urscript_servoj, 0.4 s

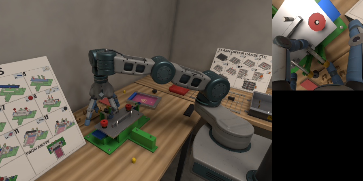R joints 37 -83 65 26 68 92 -22, 571 206 95, -5 0 -100, 100 0 -5, 66, tips 0 -42 157, 99 0 155, 0 43 157, -97 0 156. Torso joints 583. Base. Camera 78 683 551, 50 -75 -44, -82 -57 5
servoj([0.6466, -1.4492, 1.1291, 0.4617, 1.1941, 1.6125, -0.3869])
rq_move(150)
set_thumb([0.000, -0.042, 0.157])
set_index([0.099, 0.000, 0.155])
set_middle([0.000, 0.043, 0.157])
set_ring([-0.097, 0.000, 0.156])
set_torso([0.583])
set_base([0.000, 0.000, 0.0000])

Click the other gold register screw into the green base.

servoj([0.6144, -1.4146, 1.0564, 0.5324, 1.1743, 1.6130, -0.3685])
rq_move(173)
set_thumb([0.000, -0.017, 0.148])
set_index([0.099, 0.000, 0.156])
set_middle([0.000, 0.004, 0.141])
set_ring([-0.098, 0.000, 0.156])
set_base([0.000, 0.000, -0.0004])
